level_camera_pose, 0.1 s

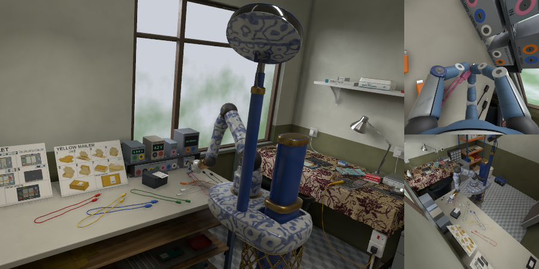R -16 754 1870, -47 55 69, 57 -41 71, 5, tips 0 -14 145, 5 2 142, -10 6 144. Base. Camera 818, 2 26 97, 100 -9 0
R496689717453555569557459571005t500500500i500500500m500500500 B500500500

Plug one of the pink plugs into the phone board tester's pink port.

R485688716452557566554460574000t499513493i498499499m511486491
